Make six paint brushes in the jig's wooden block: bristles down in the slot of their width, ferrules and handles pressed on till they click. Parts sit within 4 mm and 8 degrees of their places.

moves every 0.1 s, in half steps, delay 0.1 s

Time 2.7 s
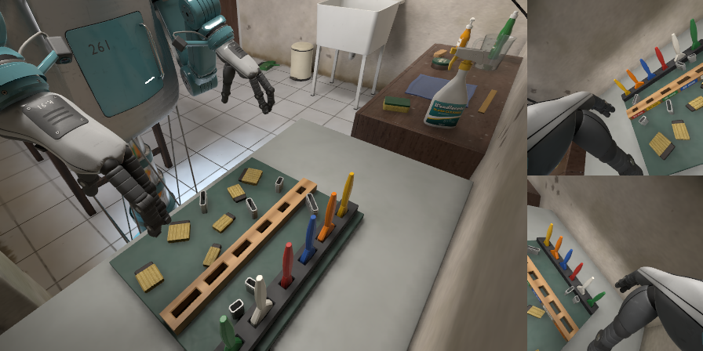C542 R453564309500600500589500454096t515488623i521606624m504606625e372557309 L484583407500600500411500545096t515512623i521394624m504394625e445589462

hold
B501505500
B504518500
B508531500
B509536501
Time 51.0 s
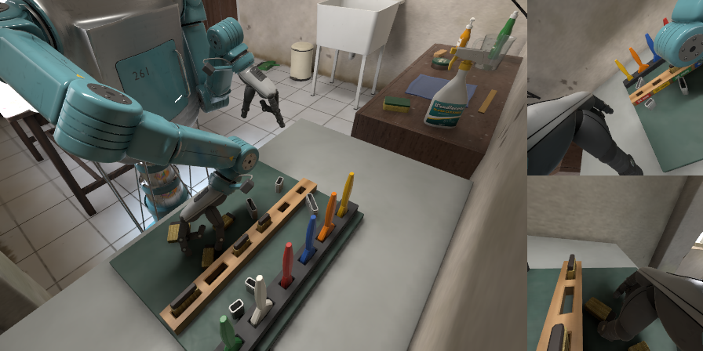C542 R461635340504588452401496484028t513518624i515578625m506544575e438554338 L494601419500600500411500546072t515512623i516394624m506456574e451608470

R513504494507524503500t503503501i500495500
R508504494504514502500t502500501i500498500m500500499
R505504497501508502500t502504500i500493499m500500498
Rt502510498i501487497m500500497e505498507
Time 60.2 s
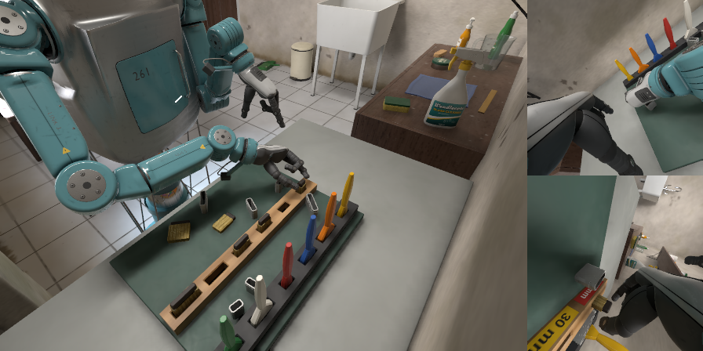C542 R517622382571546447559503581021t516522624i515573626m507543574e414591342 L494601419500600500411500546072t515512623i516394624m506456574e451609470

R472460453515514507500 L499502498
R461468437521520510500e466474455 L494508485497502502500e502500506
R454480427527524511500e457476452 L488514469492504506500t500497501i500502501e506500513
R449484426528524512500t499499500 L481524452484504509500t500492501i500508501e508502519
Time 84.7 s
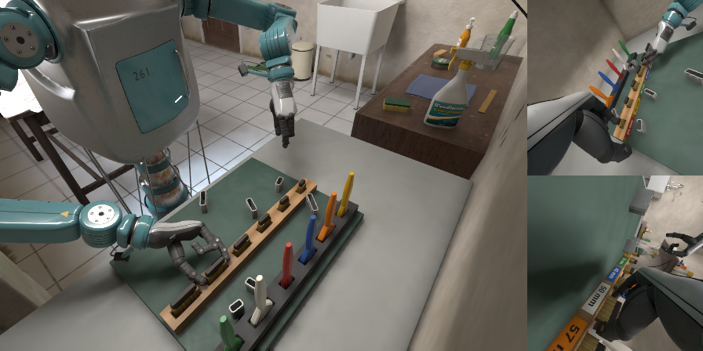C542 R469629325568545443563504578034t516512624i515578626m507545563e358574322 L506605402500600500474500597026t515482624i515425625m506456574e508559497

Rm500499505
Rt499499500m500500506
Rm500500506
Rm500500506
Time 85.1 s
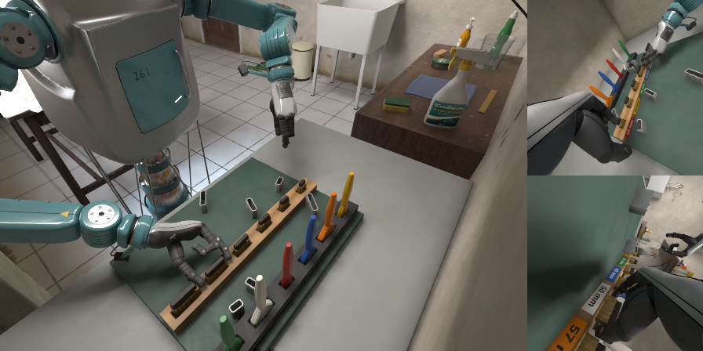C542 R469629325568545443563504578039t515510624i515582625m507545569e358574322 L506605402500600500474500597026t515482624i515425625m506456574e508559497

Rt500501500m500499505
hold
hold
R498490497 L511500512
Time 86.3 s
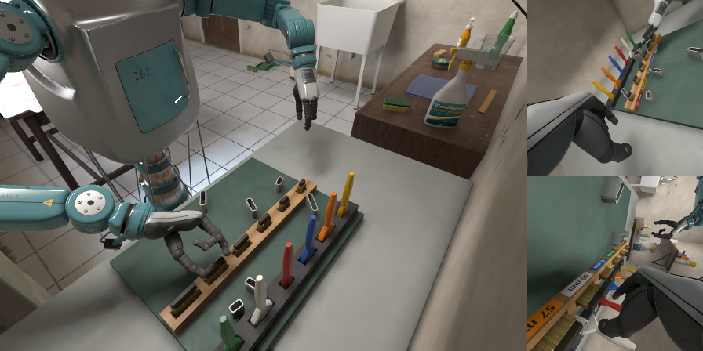C542 R471619321559560447566501575026t515518624i515575626m507544574e364557314 L524604424500600500474500597026t515482624i515425625m506456574e505556518

R519506475527510525500t501507499i501493499m500500499
R519506475527508525500t500499500i500499500m500500501
R519504475529508524500t500505499i500494499m500500499
R519502475526508523500t500499500i500502500m500500501e558454489
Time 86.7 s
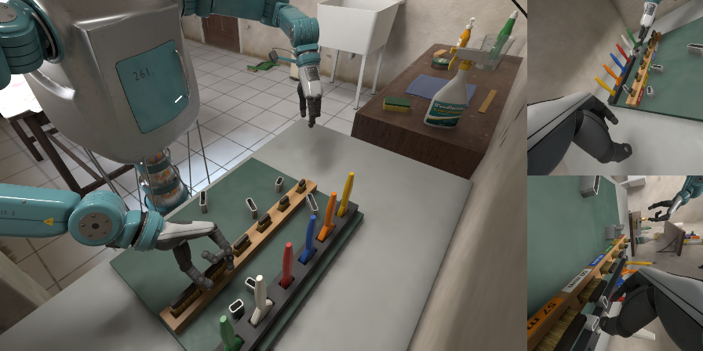C542 R474621315544579458571499571021t515521624i515571625m507544574e374549310 L525605425500600500474500597026t515482624i515425625m506456574e504555518

R517504476523508523500
R516504474523510523500
R517506476526510523500
R520506476528508522500
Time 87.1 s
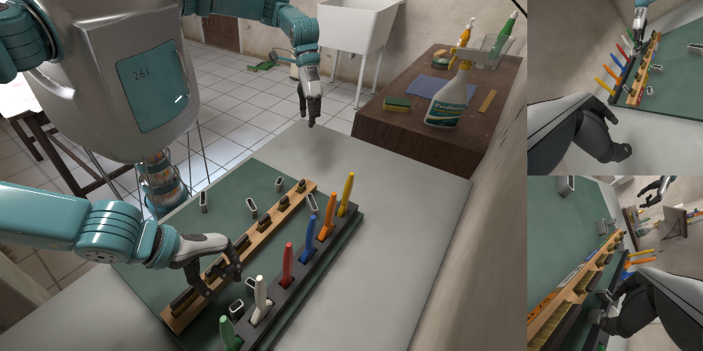C542 R477623310527592470575500566022t515521624i515573625m507544574e384546309 L525605425500600500474500597026t515482624i515425625m506456574e504555518

R520506476528508522500
R516506481524508520500
R513504484517506515500
R508504490508504509500
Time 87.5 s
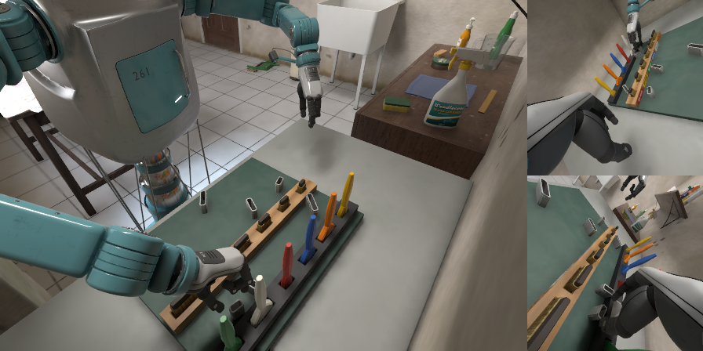C542 R480624306512598486578499562022t515521624i515573625m507544574e394549311 L525605425500600500474500597026t515482624i515425625m506456574e504555518

R502502496502502503500
R500500500
R500500500500500500500
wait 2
R502512499
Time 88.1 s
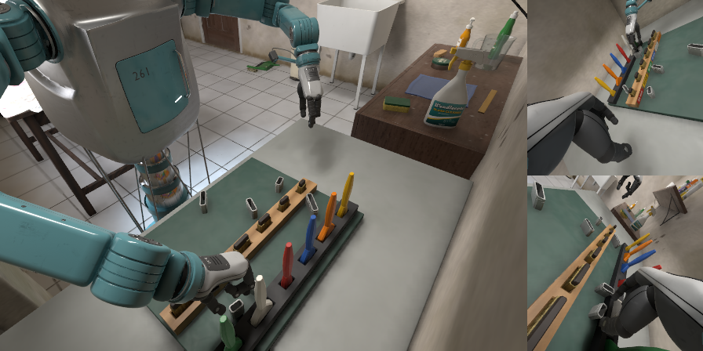C542 R481624306510599487579500561022t515521624i515573625m507544574e395549311 L525605425500600500474500597026t515482624i515425625m506456574e504555518

R502528499
R503536500500498500500
R503532500
R500524500t500506500i500495500
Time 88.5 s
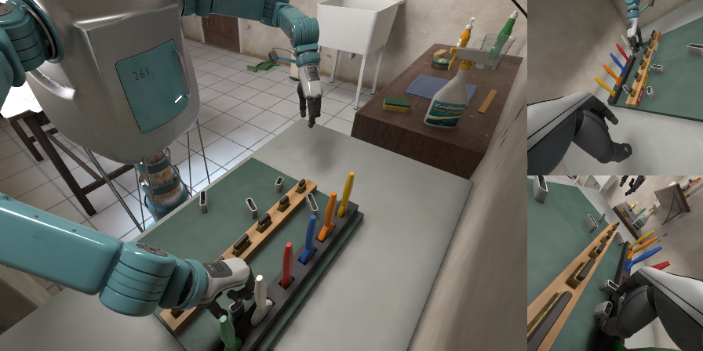C542 R481631306510599487578500562022t515521624i515573625m507544574e397553312 L525605425500600500474500597026t515482624i515425625m506456574e504555518

R500514500499500498500t500511500i500489500
Rt500511500
Rt500501500i500499500
Rt500505498i501495498m500500498
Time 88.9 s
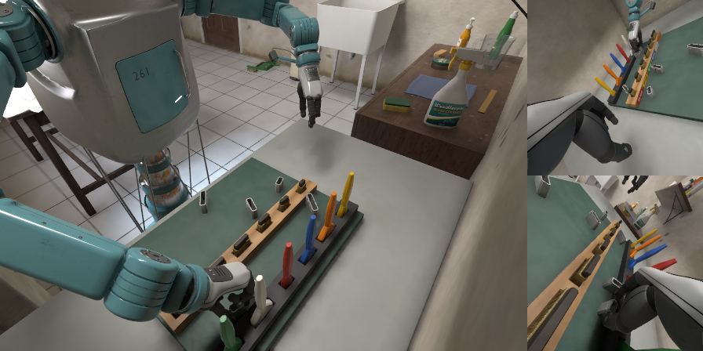C542 R481632306511598487578500562012t515528625i515566626m507544574e397554313 L525605425500600500474500597026t515482624i515425625m506456574e504555518

Rt501510496i502489496m500500497
Rt501513496i502487496m500500497
R500490500t501514496i501487496m500500497e500488497
R501476502m500500497
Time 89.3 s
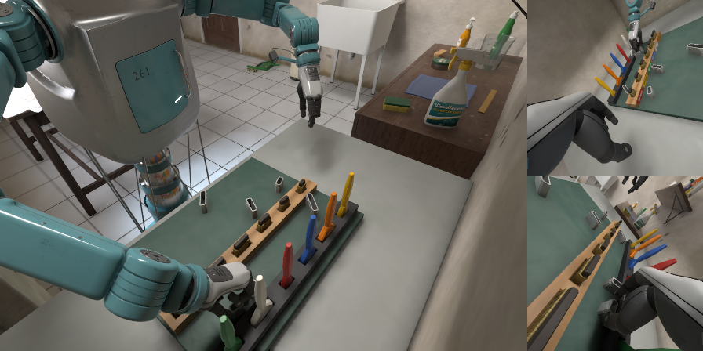C542 R481632306511598487578500562010t515529623i516565625m507544571e397553312 L525605425500600500474500597026t515482624i515425625m506456574e504555518

R506460513m500500497
R513452525500498500500m500500497
R525456551501496502500
R539468577501494502500m500500497e527474503
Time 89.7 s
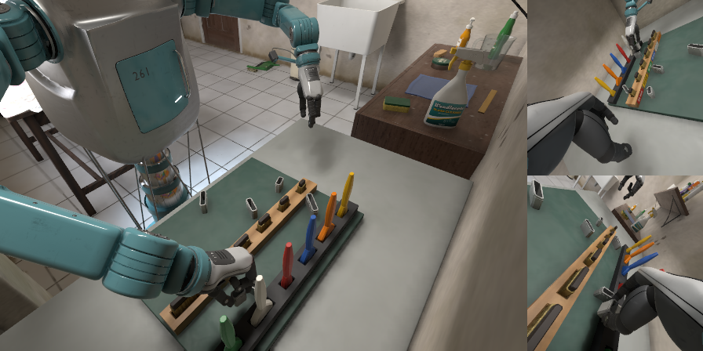C542 R484623312511599487577500563010t515529623i515565624m507544567e397548312 L525604424500600500474500597026t515482624i515425625m506456574e504555518

R545480593500492500500e539478507
R547486596500492500500m500500497e547482511
R547488596503492500500e553486517
R547488596503492500500e558486520
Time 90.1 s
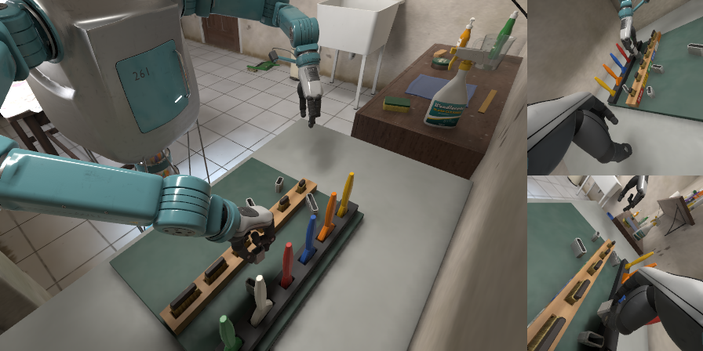C542 R494619332511599488574500568010t515529623i515565624m507544564e407544314 L525605425500600500474500597026t515482624i515425625m506456574e504555518

R547488596500492500500m500501498e560484524
R547488596500492500500e561486528
R547488596500492500500e563486534
R547488596502492499500e567488541
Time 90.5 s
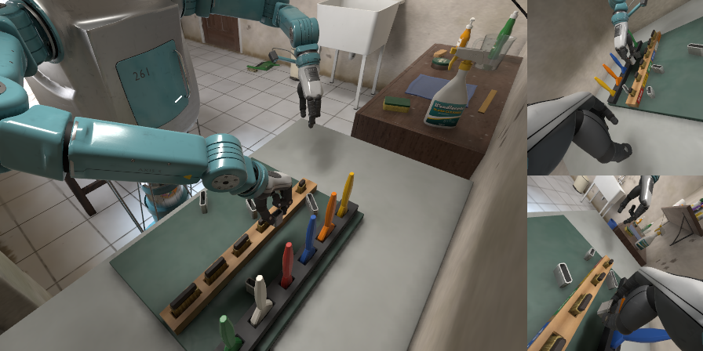C542 R504617353512599489570500572011t515529623i515565624m507545562e420541320 L525604424500600500474500597026t515482624i515425625m506456574e504555518

R546488597502492499500e565490545
R547488596500492500500
R545490588500494500500
R537494577500494500500
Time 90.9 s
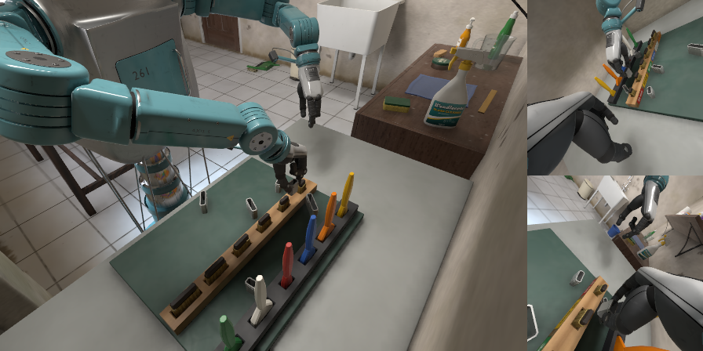C542 R514614373512599490566500575011t515529623i515565624m507545562e434539331 L525605425500600500474500597026t515482624i515425625m506456574e504555518

R526506555
R517518532502498499500
R508518514502498499500
hold
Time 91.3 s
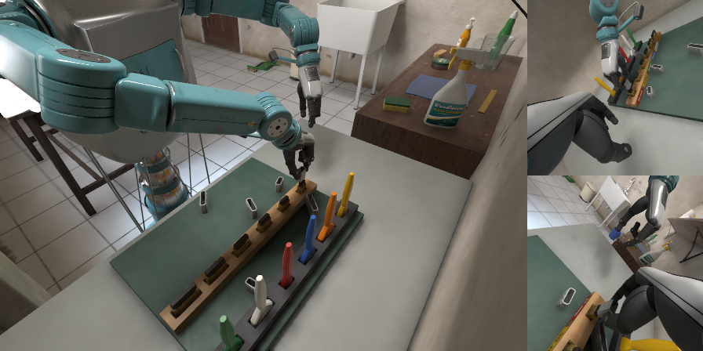C542 R518617381512599491564499577011t515529623i515565624m507545562e439542336 L525605425500600500474500597026t515482624i515425625m506456574e504555518

R500502500
R500500500
hold
R502502499499500498500
R504504499499500496500
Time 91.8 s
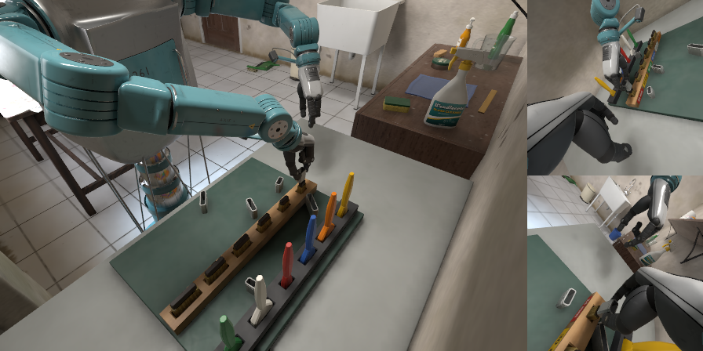C542 R518617381513599490564499577011t515529623i515565624m507545562e439542336 L525605425500600500474500597026t515482624i515425625m506456574e504555518

R504506499501500494500
R502508499
R502510499
R500510500
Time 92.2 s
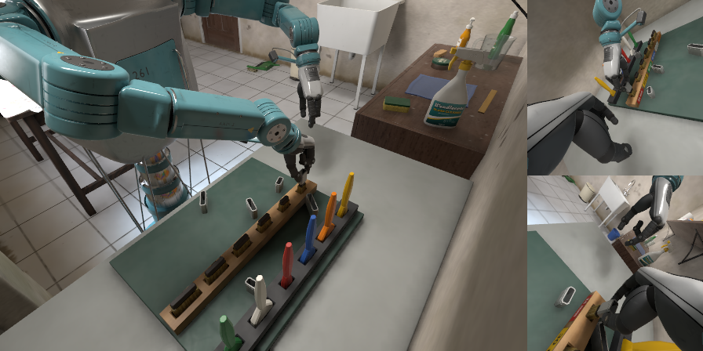C542 R519619381515598491564497577011t515529623i515565624m507545562e439544336 L525605425500600500474500597026t515482624i515425625m506456574e504555518

R500508500
Re504494502
R500500500
hold
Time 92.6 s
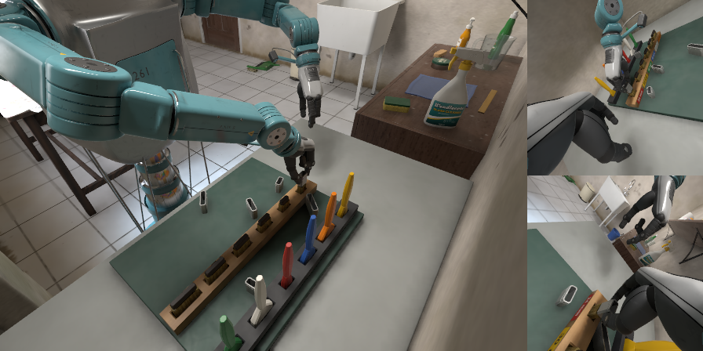C542 R519620381515598491564497577011t515529623i515565624m507545562e439543337 L525605425500600500474500597026t515482624i515425625m506456574e504555518

hold
R500502500
R500506500t501512497i502489497
R500508500t500505499i501495499
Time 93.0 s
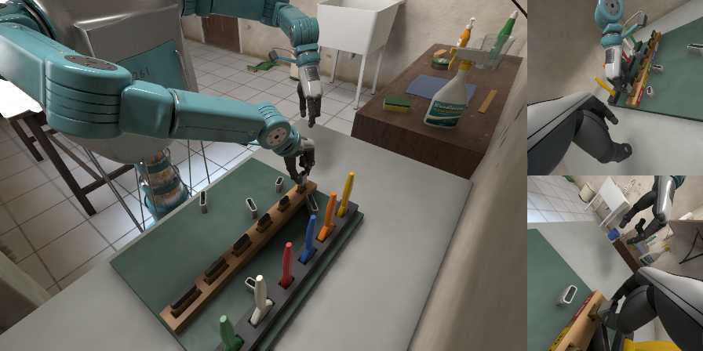C542 R518620381515598491564497577011t515529623i515565624m507545562e439544337 L525605425500600500474500597026t515482624i515425625m506456574e504555518

R500506500t500499500i500501500
R500504500t500499500
Rt500498500i500501500
Rt500498500i500502500
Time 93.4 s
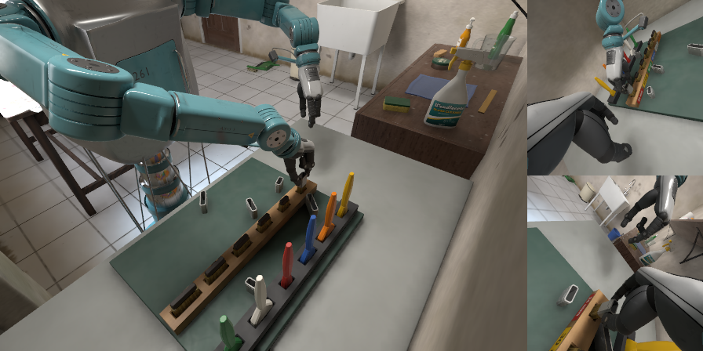C542 R518621381515598491564497577014t515527624i515567625m507545562e439544337 L525605425500600500474500597026t515482624i515425625m506456574e504555518

Rt500496500i500503500
Ri500503500
Rt500496500i500503500m500499505
Rm500498507
R502492499t500498501i500502501m500498508
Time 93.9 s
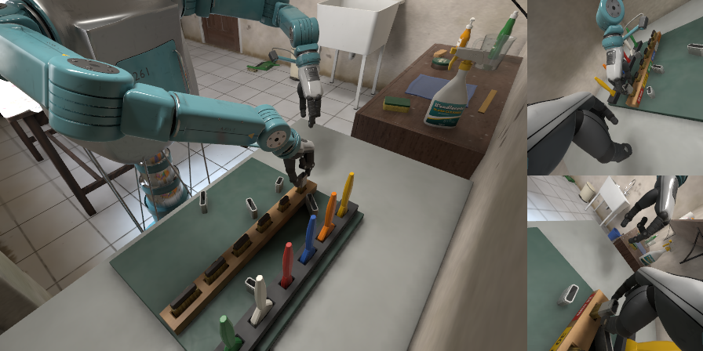C542 R518621381515598491564497577019t515523624i515571625m507544565e439545337 L525605425500600500474500597026t515482624i515425625m506456574e504555518

R500482497t500498501m499500506
R498470497m499501505
R496464498
R484464491501508502500 L498502490500494500500
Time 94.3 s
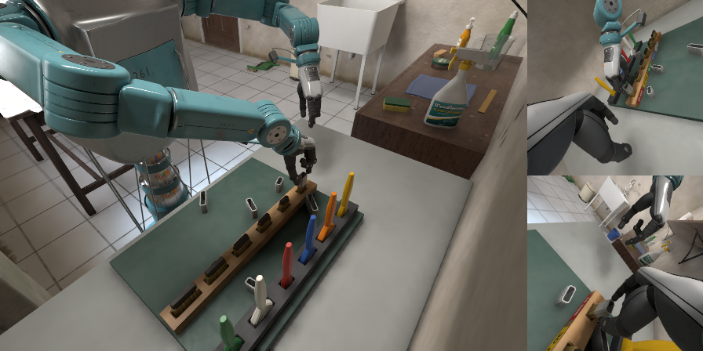C542 R518617381515598491564497577022t515521625i515573626m506543573e438541335 L525605425500600500474500597026t515482624i515425625m506456574e504555518

R466468482502518503500 L496504476500488500500t500499500i500501500
R449476469504526502500 L491508455499482498500t500495500i500505500e510508462
R437484466505532504500e455450463 L488512438498474497500e511512446
R430490463508534504500e444474454 L489514425496468498500t500495500i500505500
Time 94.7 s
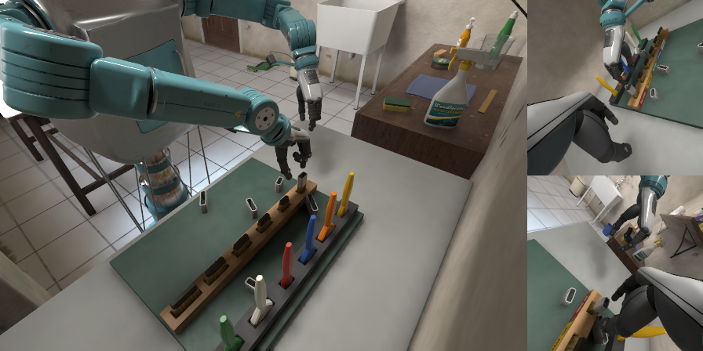C542 R510611376513599490574497567023t515521625i515573626m506544574e432530329 L524606418501600500464500593022t515479624i515427625m506456574e506557511

R430492463508536504500e437496451 L487516419496464498500t500498500i500502500
R430492463506536505500 L485516415496464498500t500501500
R432488465506536505500 L485514415498464497500t500499500i500502500
R432490465508536504500 L484516418498464497500t501492498i501508498m500500499
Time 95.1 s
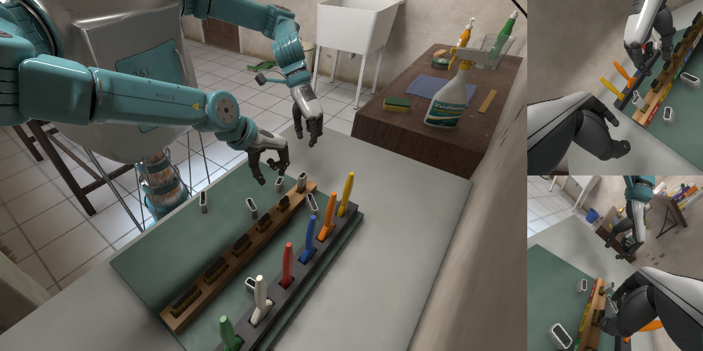C542 R495609368508599493589497546023t515521625i515573626m506544574e417531319 L522609400502600498442503581018t515477624i515430625m506456574e507563492

R433490464507536503500 L486516420496464498500t500499500i500501500m500500501
R432490462505536504500 L488514430496470498500m500500501
R432490462506534505500 L488510445498476497500t499503501
R430492463506534505500e429502481 L493506469499486498500
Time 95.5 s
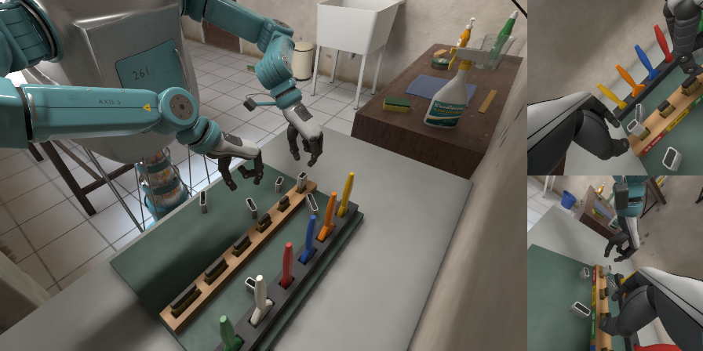C542 R480606360504600496598497520023t515521625i515573626m506544574e401534312 L519612384504600497424505565015t515475624i515432625m506457574e503568474

R432492465506534505500e429500486 L498502487e499498484
R439492469505532504500 L502500499e503494498
R452492473504526502500
R469496483502516503500
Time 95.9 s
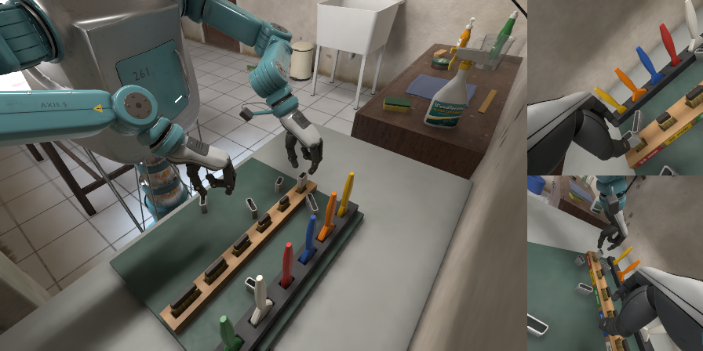C542 R467605353501600500600499496023t515521625i515573626m506544574e386534309 L518613381504600497421506562016t515475624i515432625m506457575e503567472

R488498494
hold
hold
L502516499
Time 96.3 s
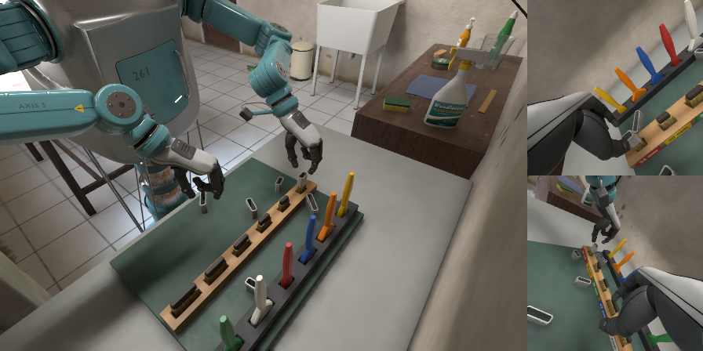C542 R464604351500600501600500492023t515521625i515573626m506544574e385534309 L518613382504600496422506562016t515475624i515432625m506457575e503567472

L500532497499498498500
L500538497
L500532497t500496500i500502500
L502520499t500494500i500505500
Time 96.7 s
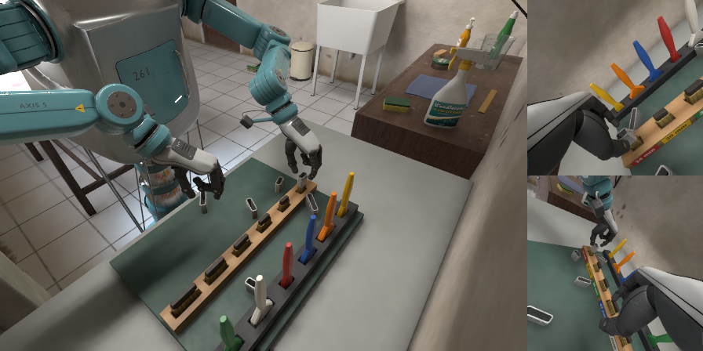C542 R464604351500600501600501492023t515521625i515573626m506544574e385534309 L519619381505600496421506561016t515475624i515432625m506457575e501571472

L500510500t500494500
L500504500t500495500i500505500
Lt500496500i500505500
Lt500496500i500505500
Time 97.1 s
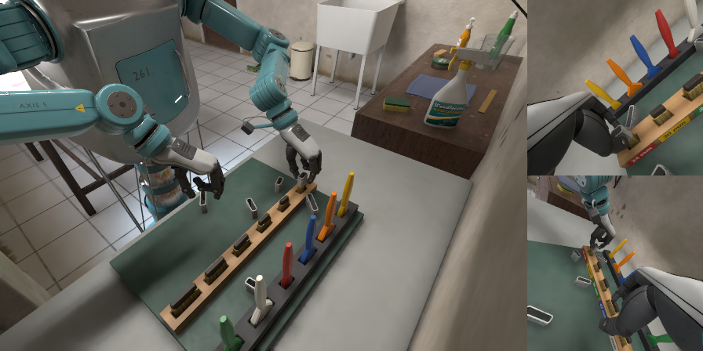C542 R464604352500600501600500492023t515521625i515573626m506544574e385534309 L519621381505600496421507561007t515469625i516437626m506457575e500571472

Lt500495500i500505500
Lt500499499i500502499
Lt500494498i501507498m500500498
Lt502485494i503515494m500500497
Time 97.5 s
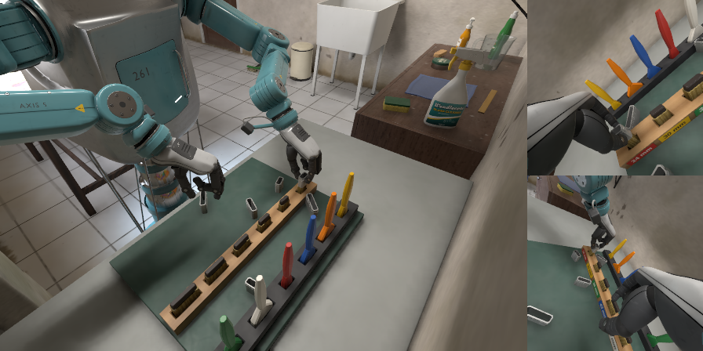C542 R464604352500600501600500492023t515521625i515573626m506544574e385534309 L519621381505600496421507561004t515467625i516440626m506456575e500571472

L500504500t503471487i505527487
L500512500t506458476i509539475m500500497
L500524500t506458475i508540473m500500497
L500536500i509541473m500500497
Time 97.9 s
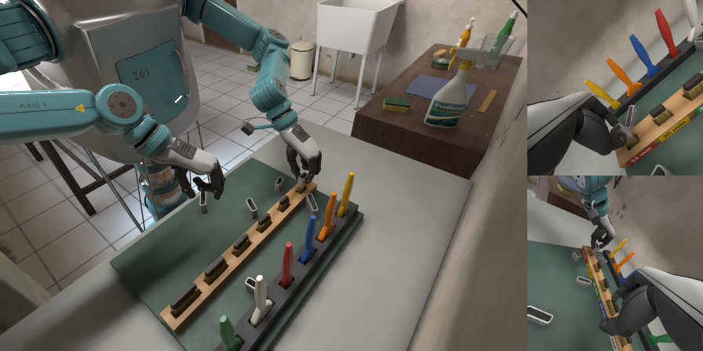C542 R464604352500600501600500492023t515521625i515573626m506544574e385534309 L519622381505600496421507561000t515464623i516442625m506456571e500572472

L501538502t507459475m500500497
L501534502m500500497
L502516503m500500497
L502496503t505468484i507533482e506490501
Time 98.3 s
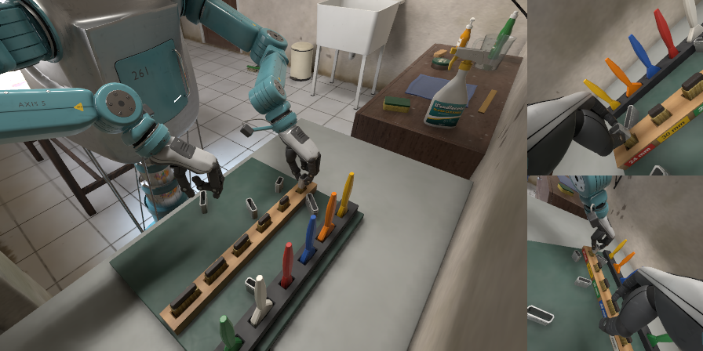C542 R464604352500600500600500492023t515521625i515573626m506544574e385534309 L519622381506600495421508561000t514463623i516441625m507456567e500572472

L501482502t501489496i502513496m500500501
L500470500t500501500i500499500
L498476501
L500490500
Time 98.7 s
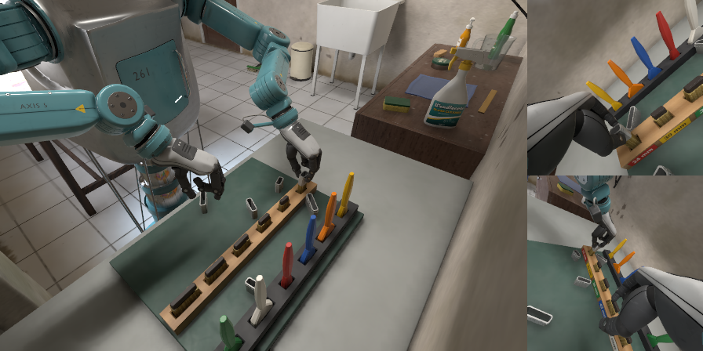C542 R464604352500600501600500492023t515521625i515573626m506544574e385534309 L519618381505600496421507561003t514466623i516439625m507456567e501570472

hold
L502498499t501499500i500503499m500500507
Lt502489497i502513496m500500504
Lt503477492i504524490m500500501
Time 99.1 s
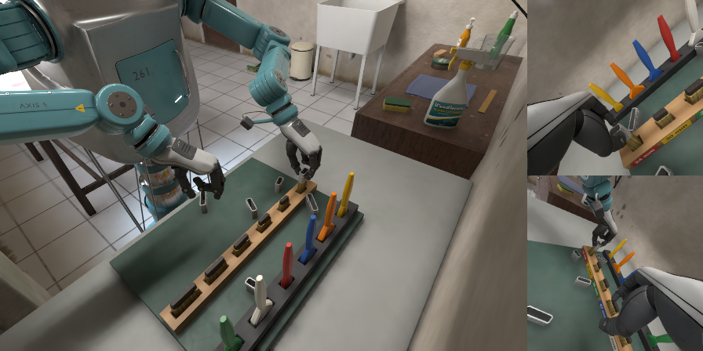C542 R464604352500600501600500492023t515521625i515573626m506544574e385534309 L519618381505600496421507561004t514466623i516439625m507456571e501570472

Lt505468485i506531484m500500497
Lt505470486i504529485m500500497
Lt503474489i500526487m500500497
Lt504478491i502523490m500500497
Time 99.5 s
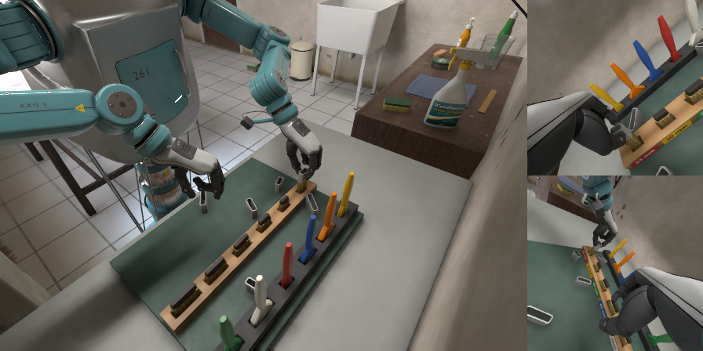C542 R464604352500600501600500492023t515521625i515573626m506544574e385534309 L519618381505600496421507561000t514464623i517441625m507456569e501570472

Lt504483494i502518493m500500497
L498508501499498498500t504488496i500513495m500500497
L500520503495494496500t503492498i499509497m500500497
L498526504495492496500t501496499i502504499m500500499
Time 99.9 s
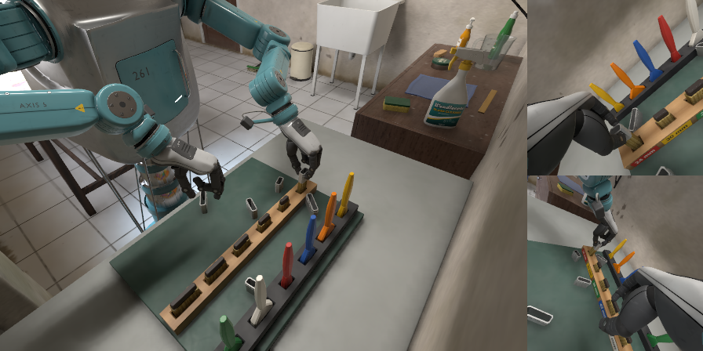C542 R464604352500600501600500492023t515521625i515573626m506544574e385534309 L519619381506600495420508560002t515465624i516441625m507456565e501571472

L500520503496494498500t499499500i502500500m500500502
L500510500t500500499i502499500m500500502
Lt500501500i501499500
Li501498500
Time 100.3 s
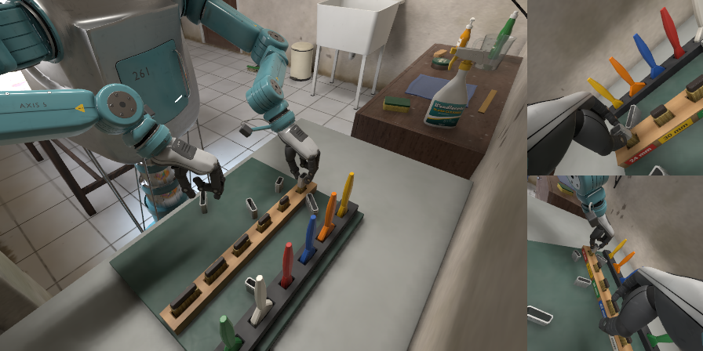C542 R464604352500600501600500492023t515521625i515573626m506544574e385534309 L519622381508599493418510557004t514467624i518439625m507456566e500573473

L500502500t500503500i501497500
Lt500507500i499494500m500500504
Lt501506500i498496500m500500506
Li497497500
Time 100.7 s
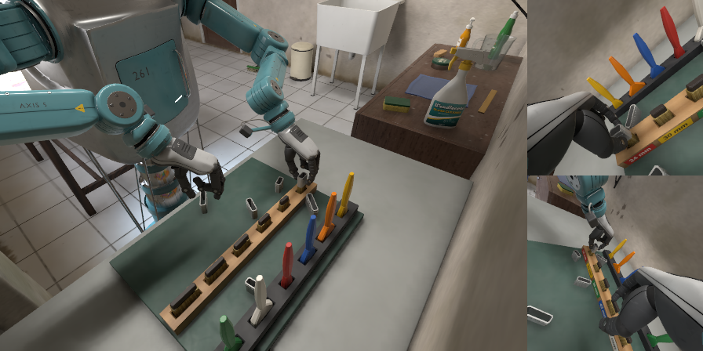C542 R464604352500600501600500492023t515521625i515573626m506544574e385534309 L519622381508599493418510557012t514472624i518434625m507456570e500573473

Lm499500504
R501502502 L498498501i498499500
R510510508502494499500 L497488500
R520520515500488497500t500504500i500496500 L498478501m500500501
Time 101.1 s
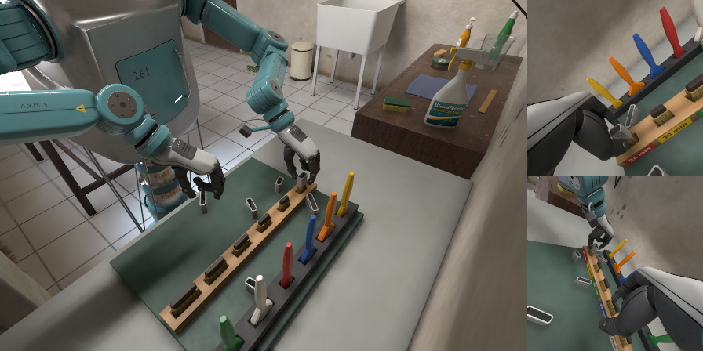C542 R465605352500600501600500494023t515521625i515573626m506544574e386535309 L518621381508599493418510557014t515474624i515433625m506456573e500573473

R533530523500480497500t501506499i501494499 L498468501
R543538531500474497500t500503500i500497500 L496462508500502500500
R550544536499470496500t500505499i500494499 L487458524502508503500e519476523
R552548539501468494500t500500501i499500500 L475456544505516504500
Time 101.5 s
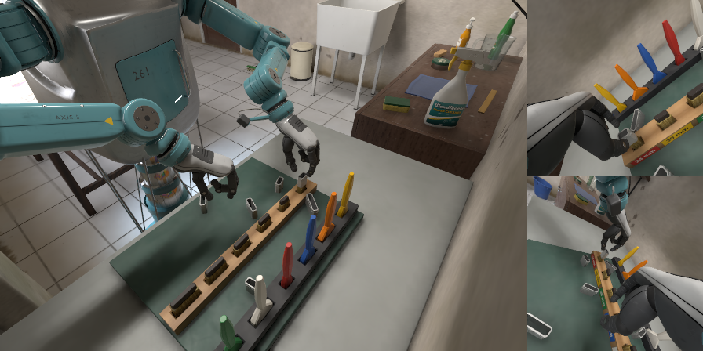C542 R473613358502600501599498511015t515525624i516568625m506544574e397538311 L517613384507600493420509559014t515474624i515432625m506457574e502569475

R552548539501468494500t500499500 L462460565509524506500
R548544537501470494500e566510522 L457466574510528508500
R541536530501474494500t500499500i500501500e556508522 L460472569508526509500
R530526523500480497500e537508515 L469478553507522507500
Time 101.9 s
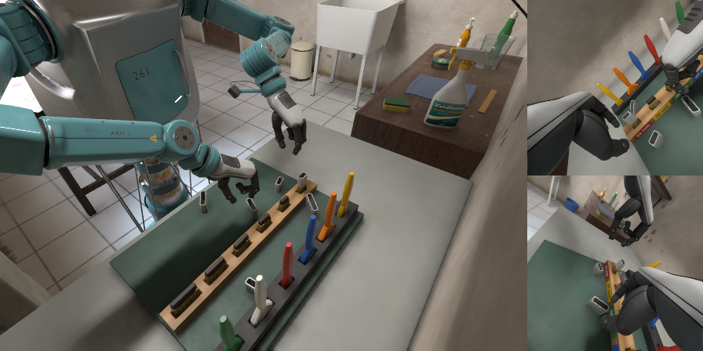C542 R484622366505600502594495533016t515525624i515568625m506544574e410540315 L508606398502600498432503573014t515474624i515432625m506457574e506565489

R515516511e517508507 L483490529
Re504504502 L494498509
hold
hold
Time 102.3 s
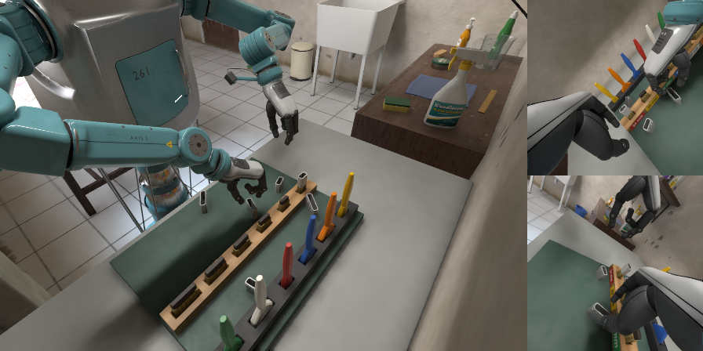C542 R486624368505600503593494537017t515525625i515568625m506544574e413541316 L506604402500600500436500576014t515474624i515432625m506457574e507564492

R502516499
R503532500499500498500
R504538502
R503532500t500504500i500498500
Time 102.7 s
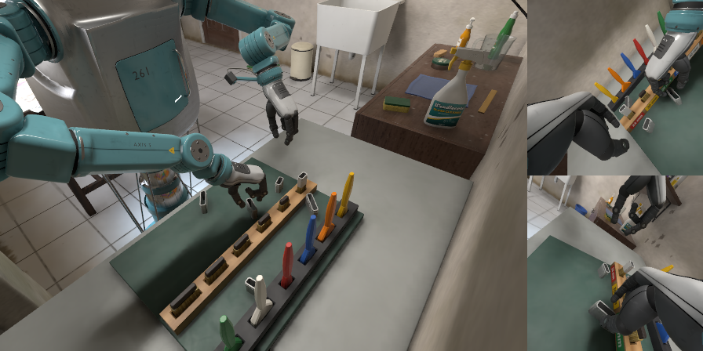C542 R486629368506600502593494537017t515525625i515568625m506544574e413546317 L506605402500600500435500576014t515474624i515432625m506457574e507564492

R503520500t500506500i500496500
R501510502i500496500
R500504500t500505500i500495500
Rt500505500i500495500
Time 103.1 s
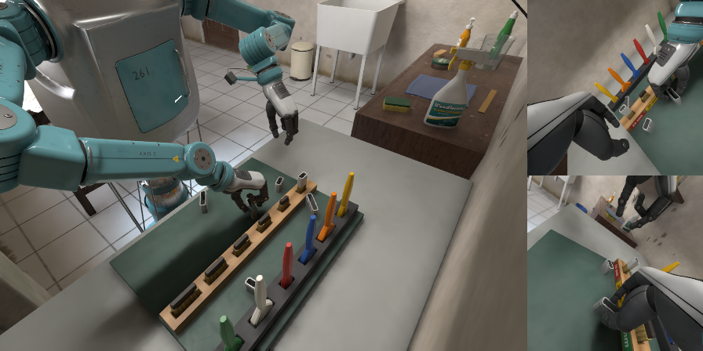C542 R487632368506600502593494537009t515530625i516564625m506544574e414548318 L506605402500600500435500576014t515474624i515432625m506457574e507564492

Rt500505500i500495500
Rt500505500i500495500
Rt500501499i500499499
Rt501506498i501493498m500500499
